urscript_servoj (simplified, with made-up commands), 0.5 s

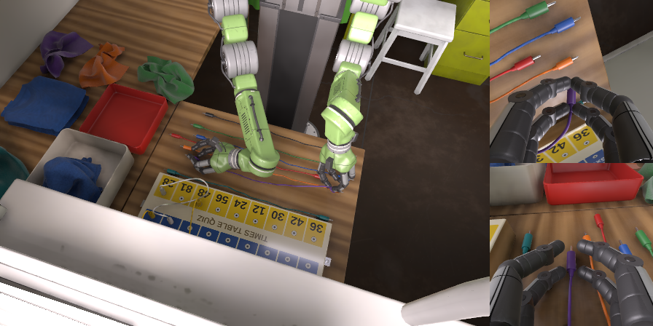R joints -31 1 50 26 67 149 -31, 449 -189 28, -7 -88 -47, -100 8 0, 13, tips 18 -15 146, 18 14 146, -18 15 146, -18 -15 147. L joints -1 -38 71 80 120 129 15, 436 247 84, 17 22 -96, 40 87 27, 0, tips 18 5 146, 18 -7 147, -18 -9 147, -18 9 147. Torso joints 667. Base. Camera 911 99 942, -46 -13 -88, -30 95 2
right: servoj([-0.5375, 0.0210, 0.8752, 0.4563, 1.1709, 2.6021, -0.5463])
right: rq_move(228)
right: set_thumb([0.018, -0.015, 0.146])
right: set_index([0.018, 0.014, 0.146])
right: set_middle([-0.018, 0.015, 0.146])
right: set_ring([-0.018, -0.015, 0.147])
left: servoj([-0.0238, -0.6718, 1.2445, 1.4021, 2.0933, 2.2573, 0.2667])
left: rq_move(255)
left: set_thumb([0.018, 0.005, 0.146])
left: set_index([0.018, -0.007, 0.147])
left: set_middle([-0.018, -0.009, 0.147])
left: set_ring([-0.018, 0.009, 0.147])
set_torso([0.667])
set_base([0.000, 0.000, 0.0000])

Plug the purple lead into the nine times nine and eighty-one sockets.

right: servoj([-0.5373, 0.0278, 0.8566, 0.4663, 1.1856, 2.5887, -0.5327])
right: rq_move(243)
right: set_thumb([0.018, -0.010, 0.146])
right: set_index([0.018, 0.010, 0.146])
right: set_middle([-0.018, 0.011, 0.146])
right: set_ring([-0.018, -0.010, 0.146])
left: servoj([-0.0233, -0.6682, 1.2443, 1.3980, 2.0934, 2.2580, 0.2659])
left: set_thumb([0.018, 0.002, 0.145])
left: set_index([0.018, -0.002, 0.145])
left: set_middle([-0.018, -0.003, 0.145])
left: set_ring([-0.018, 0.003, 0.145])
set_base([0.000, 0.000, -0.0001])
